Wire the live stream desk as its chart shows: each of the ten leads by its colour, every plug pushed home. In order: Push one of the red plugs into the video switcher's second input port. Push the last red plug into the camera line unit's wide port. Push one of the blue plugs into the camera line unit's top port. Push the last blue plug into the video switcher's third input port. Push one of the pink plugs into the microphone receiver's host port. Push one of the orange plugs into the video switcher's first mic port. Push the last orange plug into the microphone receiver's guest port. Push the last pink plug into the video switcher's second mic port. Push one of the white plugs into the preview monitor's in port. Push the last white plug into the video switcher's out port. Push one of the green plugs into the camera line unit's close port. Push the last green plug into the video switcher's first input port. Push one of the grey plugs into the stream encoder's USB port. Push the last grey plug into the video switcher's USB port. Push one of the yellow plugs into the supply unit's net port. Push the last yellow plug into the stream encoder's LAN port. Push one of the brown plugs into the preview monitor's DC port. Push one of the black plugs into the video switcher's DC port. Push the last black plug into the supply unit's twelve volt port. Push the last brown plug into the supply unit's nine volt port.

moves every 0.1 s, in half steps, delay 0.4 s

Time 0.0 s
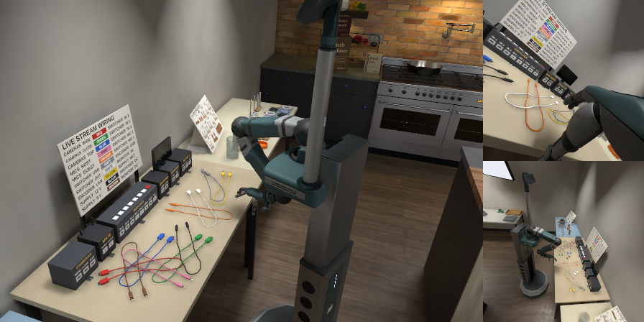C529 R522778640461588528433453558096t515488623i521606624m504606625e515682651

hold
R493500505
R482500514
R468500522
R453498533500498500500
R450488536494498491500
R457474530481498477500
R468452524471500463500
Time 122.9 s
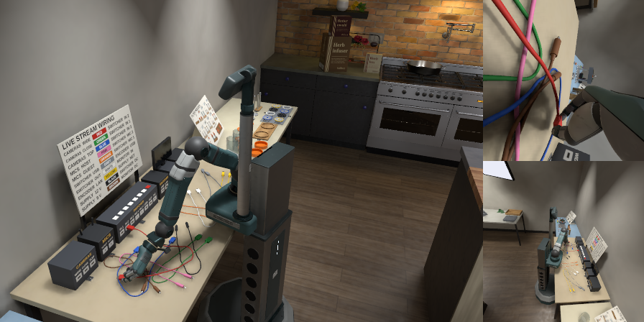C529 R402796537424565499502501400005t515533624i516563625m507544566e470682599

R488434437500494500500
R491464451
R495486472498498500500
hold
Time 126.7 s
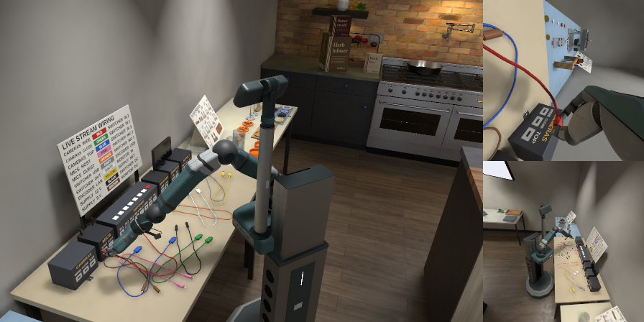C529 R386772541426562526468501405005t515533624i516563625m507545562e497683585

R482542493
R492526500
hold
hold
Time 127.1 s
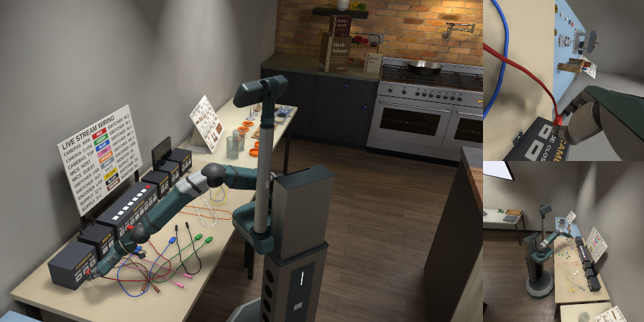C529 R374786528423560523473503404005t516533624i516563625m507545562e487704578

hold
hold
R498500500494504499500
R494500501489506498500
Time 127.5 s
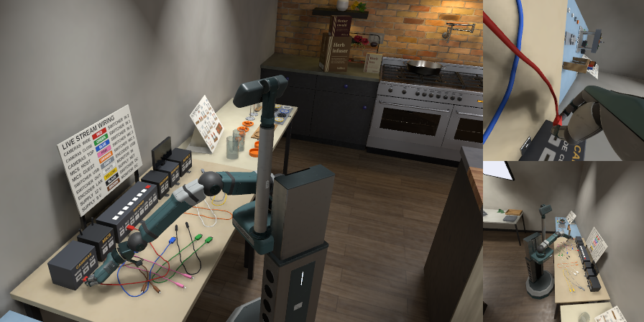C529 R371792527422559523473503404005t516533624i516563625m507545562e485711577

R493502503489506498500
R494502503491506498500
hold
R498498500498502498500
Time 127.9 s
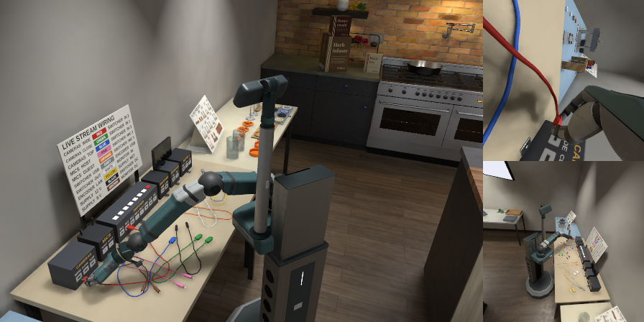C529 R371792527423560523471500404005t516533624i516563625m507545562e485711577

hold
hold
R493500503502500500500
R485498505
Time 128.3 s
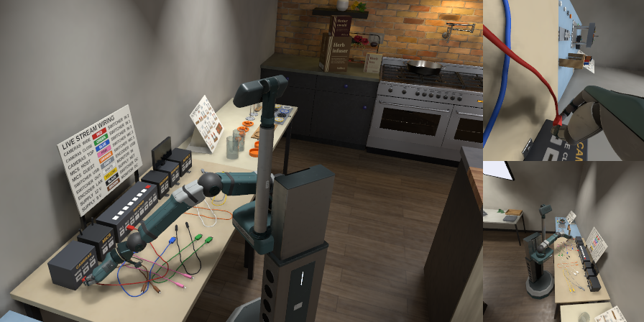C529 R370793527425562522468496405005t516533624i516563625m507545562e484713577

R483500505502500502500
R487500507502500500500
R489498506507498497500
R489498506513496495500
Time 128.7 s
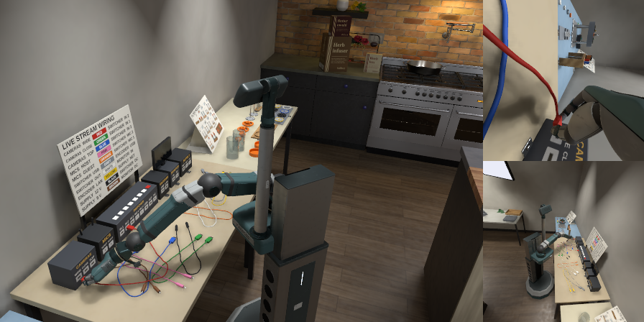C529 R369793528425562523468496405005t516533624i516563625m507545562e484713578

R489500506513496495500
R491500506507498497500
R493500505496502501500t499525489
R493500505485508507500
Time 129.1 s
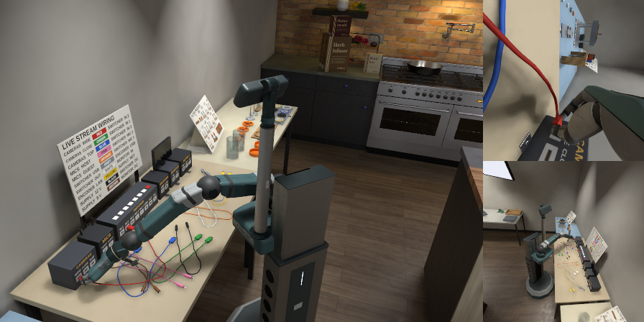C529 R366792529426562525469501405005t518534624i516563625m507545562e483716578

R491502506479510510500
R491502508481508510500
R489502508494504503500
R487500508506498499500
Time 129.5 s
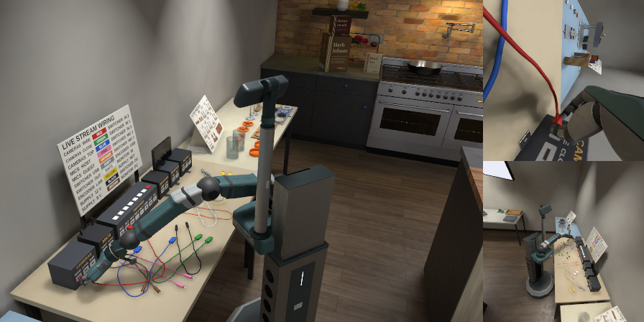C529 R366792529426563525469502405005t519534624i516563625m507545562e482718578

R485500509508498499500
R482502512
R480502512
R482502512500502500500
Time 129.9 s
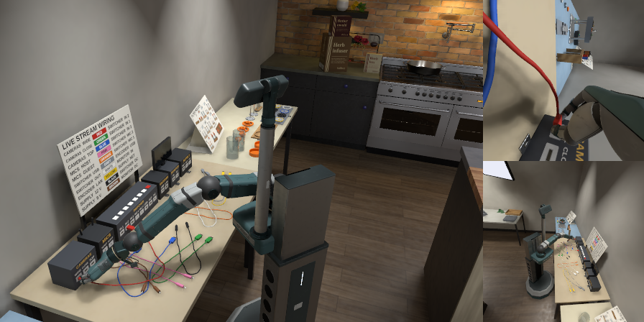C529 R366792529425562523466494406005t517534624i516563625m507545562e482717578

R484500511
hold
hold
R494498503t500513496i502487496
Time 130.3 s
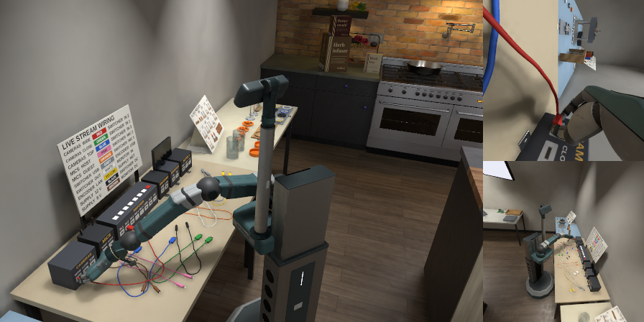C529 R364792529425562524467497406005t518534624i516563625m507545562e482718578

R502496498500500500500t499500500i500499500
R502496498t500498500i500502500
R500496500500500502500t500497500i500504500
Rt500497500i500504500
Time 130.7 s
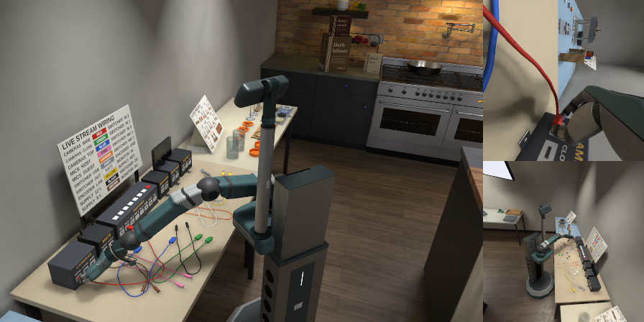C529 R364792529425562524467497406005t518534624i516563625m507545562e482718578

R502496498
R507486497500500500500t500496500i500501500m500500501
R513472495500498500500t499497500i499500500m500499505
R522454496t499497500
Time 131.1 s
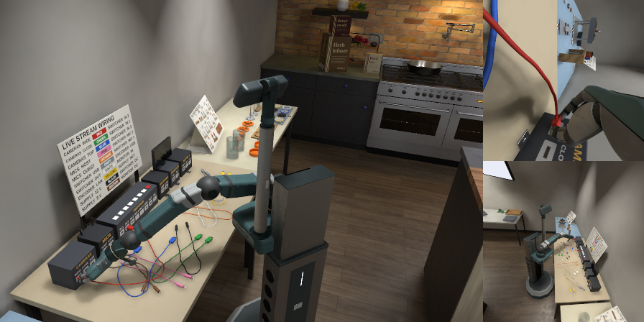C529 R365792529425562524467497406010t518530624i516566625m507545562e482717578

R531440500501498496500t498498500i499500500m500499507
R545440522505502481500i500501500m499500506
R557448546508508464500m499500505
R570460570513514449500m500500503
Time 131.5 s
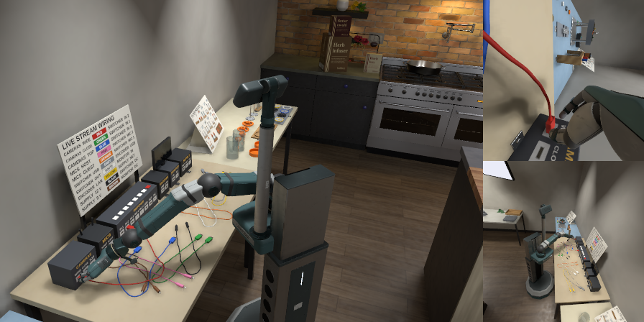C529 R367788528425562523468497405014t517527624i516568625m507544565e483714578

R575468584515518438500m500500502
R565476575514518444500m500500502
R547484554511514459500
R524494532506508477500
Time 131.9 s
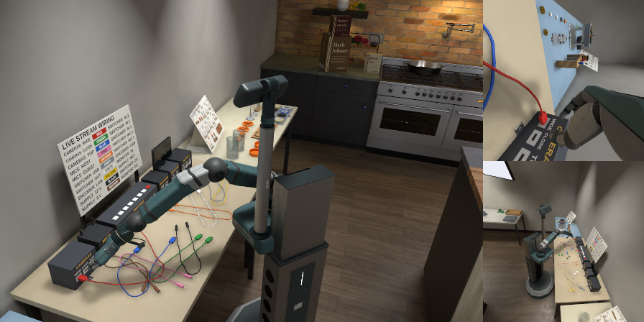C529 R378776534437573528465506406016t516525624i516569625m506543572e489697581

hold
R501500504
hold
hold
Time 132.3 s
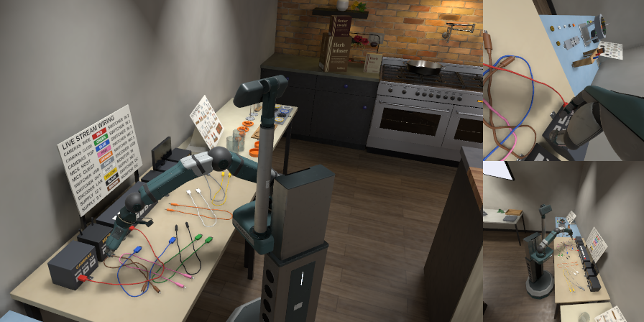C529 R391772548468586540461527412016t516525624i516569625m506543574e493688586

B495500494
B487500484
B477501472
R502498500500500500500 B469501462
B461502453
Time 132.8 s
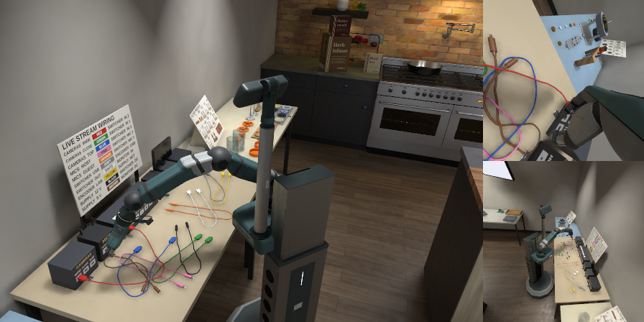C529 R392772549470586541461528412016t516525624i516569625m506543574e492688586

R500500502 B454502444
B447503436
B442504430
B438504425
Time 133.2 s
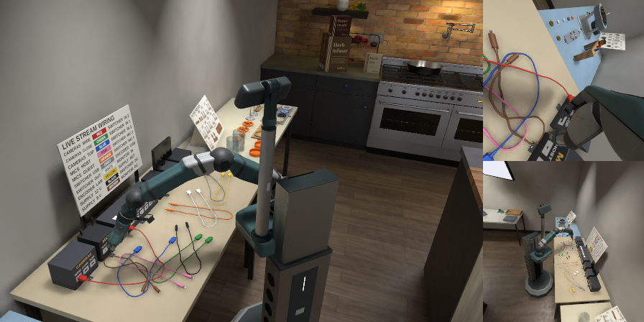C529 R392772555473586543454528416016t516525624i516569625m506543574e496688584

R500500500 B437504424
B436505422
B436505422
B438504426
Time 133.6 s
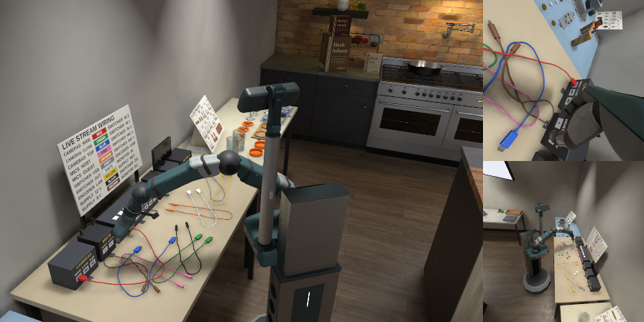C529 R396772569482586548439528426016t516525624i516569625m506543574e503688578

B442504431
B447504435
B453503443
B460502453
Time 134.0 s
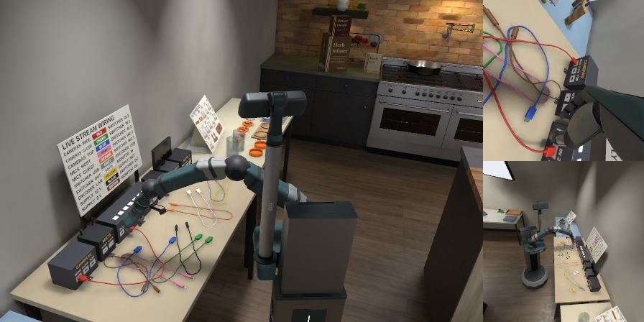C529 R405772584494586550423528442016t516525624i516569625m506543574e511688568

R500500498 B468502462
B476501471
B486501484
R498500498 B493501493
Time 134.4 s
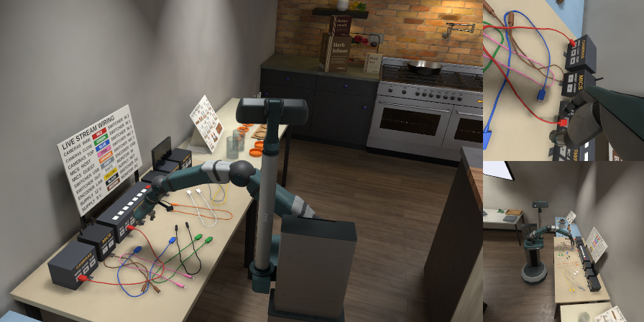C529 R414772595504586551413528459016t516525624i516569625m506543574e515688558

B492501494
B482501488
R502498498 B469501482
B457501478
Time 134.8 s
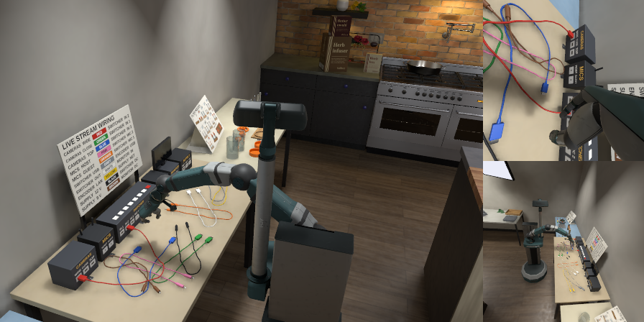C529 R419772598508586550410528466016t516525624i516569625m506543574e516688553

B448502474
B442502469
R502500502 B438502468
B435502466
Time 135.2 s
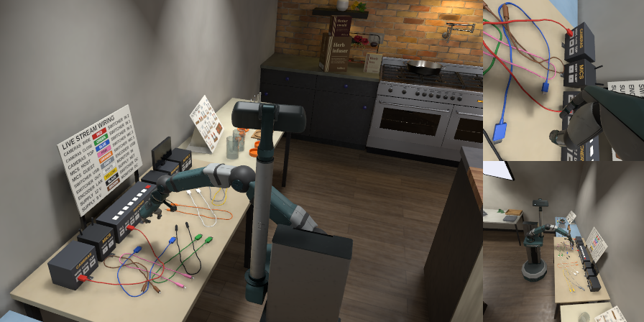C529 R420772597510586549409528470016t516525624i516569625m506543574e516688548

B437502466
B441502468
B449502472
R500500502 B458501478
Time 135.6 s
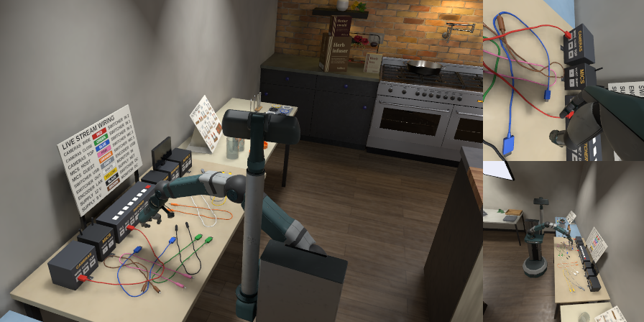C529 R422772588515586548406528479016t516525624i516569625m506543574e512688530

B468501485
R500500500 B480500491
B492500497
R500500502
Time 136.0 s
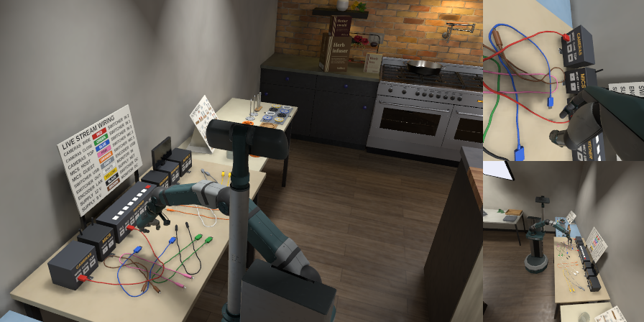C529 R423772579520586547405528488016t516525624i516569625m506543574e506688513

hold
hold
hold
hold
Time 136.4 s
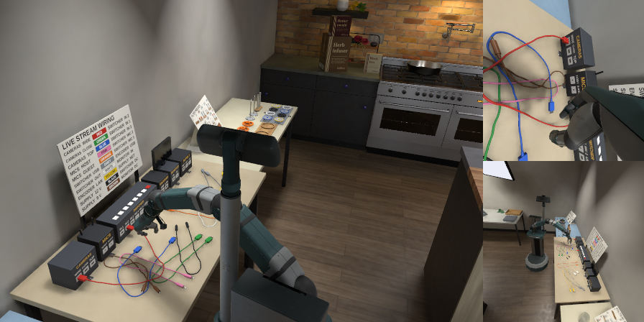C529 R421772575521586546404528491016t516525624i516569625m506543574e503688505

hold
hold
hold
R518512519500514510500t500496500i500503500
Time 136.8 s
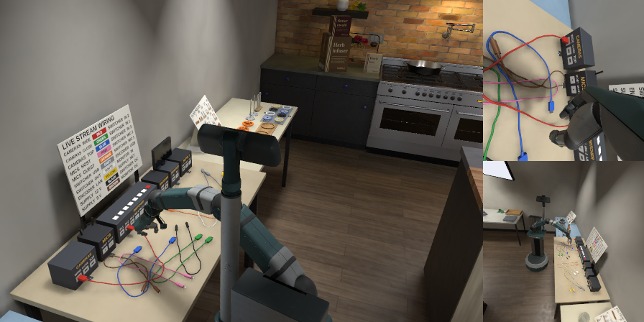C529 R421772575521586546404528491016t516525624i516569625m506543574e503688506

R538526542502528522500
R558542562502542534500
R564554571501548538500
R549550554502534530500
